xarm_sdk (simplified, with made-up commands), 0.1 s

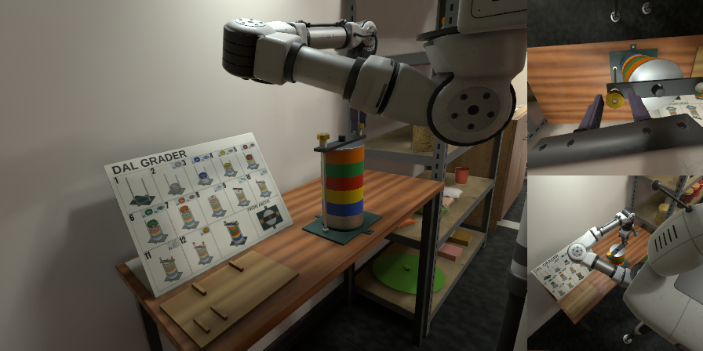R 501 -252 273, 0 0 -100, -2 100 0, 42. Base. Camera 175 540 407, 63 -72 -30, -77 -63 -9
arm.set_servo_cartesian([500.9, -252.2, 273.0, 179.9, 0.0, -178.9])
arm.set_gripper_position(324)
base.move(0.0, 0.0, 0.0)

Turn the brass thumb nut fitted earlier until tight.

arm.set_gripper_position(15)
base.move(0.0, -0.1, 0.0)
